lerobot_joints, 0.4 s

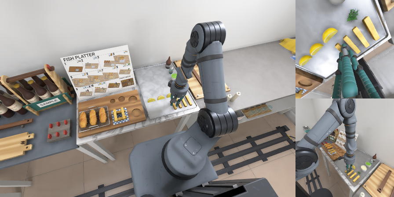R joints 64 -61 43 130 -3 8 -5, 412 -156 21, 0 0 -100, 2 -100 0, 25. Torso joints 862. Base. Camera 8 150 803, 53 -15 -84, -27 -96 0
{"j1.pos": 64.3, "j2.pos": -61.4, "j3.pos": 43.3, "j4.pos": 129.7, "j5.pos": -3.0, "j6.pos": 8.3, "j7.pos": -4.9, "grip.pos": 19, "t1.pos": 861.7, "forward.pos": 0.0, "left.pos": 0.0, "turn_left.pos": 0.0}

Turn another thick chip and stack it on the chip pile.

{"j1.pos": 60.1, "j2.pos": -64.1, "j3.pos": 37.5, "j4.pos": 132.2, "j5.pos": -3.9, "j6.pos": 12.1, "j7.pos": -5.5, "grip.pos": 16, "t1.pos": 861.7, "forward.pos": 0.0, "left.pos": 0.0, "turn_left.pos": 0.0}
